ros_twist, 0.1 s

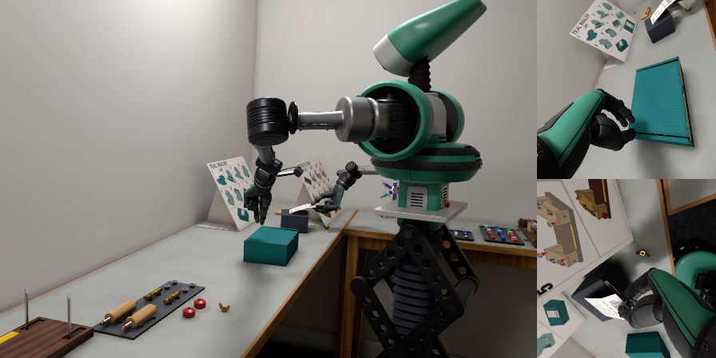R 521 -467 906, 69 67 -27, -19 -18 -96, 0, tips 15 39 124, 24 49 125, 6 50 125, -10 43 56, -22 42 51. L 461 57 943, 1 -3 -100, -75 67 -3, 8, tips 15 -36 124, 24 -58 126, 6 -59 126, -10 -40 66, -21 -39 60. Base. Camera -357 1412 1292, 50 -85 -14, -86 -51 5

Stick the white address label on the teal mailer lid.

right_twist: {linear: {x: 0.010, y: 0.001, z: 0.079}, angular: {x: 0.00, y: 0.00, z: 0.00}}
right_gripper: {position: 0.001}
right_thumb: {thumb_x: 0.000, thumb_y: 0.000, thumb_z: 0.000}
right_index: {index_x: 0.000, index_y: 0.000, index_z: 0.000}
right_middle: {middle_x: 0.000, middle_y: 0.000, middle_z: 0.000}
right_ring: {ring_x: 0.000, ring_y: 0.000, ring_z: 0.000}
right_little: {little_x: 0.000, little_y: 0.000, little_z: 0.000}
left_twist: {linear: {x: 0.000, y: 0.000, z: 0.000}, angular: {x: 0.00, y: 0.00, z: 0.00}}
left_gripper: {position: 0.008}
left_thumb: {thumb_x: 0.000, thumb_y: 0.000, thumb_z: 0.000}
left_index: {index_x: 0.000, index_y: 0.000, index_z: 0.000}
left_middle: {middle_x: 0.000, middle_y: 0.000, middle_z: 0.000}
left_ring: {ring_x: 0.000, ring_y: 0.000, ring_z: 0.000}
left_little: {little_x: 0.000, little_y: 0.000, little_z: 0.000}
cmd_vel: {linear: {x: 0.000, y: 0.000}, angular: {z: 0.00}}
